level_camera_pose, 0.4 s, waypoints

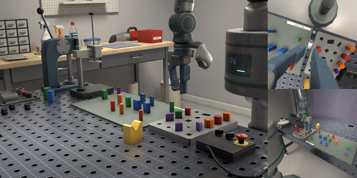R 171 313 1245, 0 100 -1, 63 -1 -78, 22. Base. Camera 425, -1 24 97, 100 4 0
R543578561500600499563499422022 B500500500

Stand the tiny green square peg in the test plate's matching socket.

R536584574500600500563500422022
